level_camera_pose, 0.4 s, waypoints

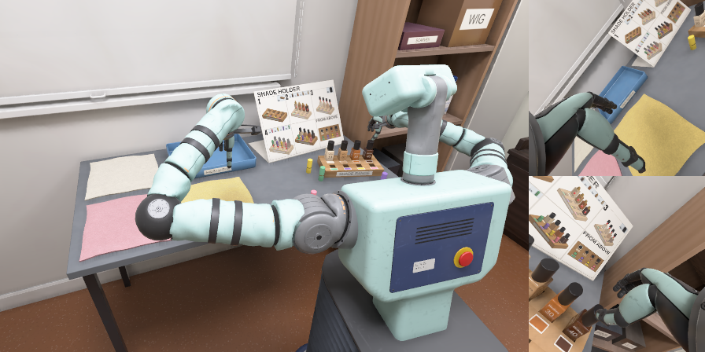R 464 558 1144, -2 97 26, -11 -26 96, 41, tips 21 16 105, 18 71 106, 3 68 106. L -92 476 794, 0 100 0, 25 0 -97, 81, tips 13 10 103, 18 -89 104, 3 -89 105. Base. Camera 707, 2 56 83, 100 -4 0
R616640536498597526489474596041t500500500i500500500m500500500 L477619449500600500525500403081t500500500i500500500m500500500 B500500500

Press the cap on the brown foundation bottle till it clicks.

R616640536498597526489474596022t528571457i504546480m500556485
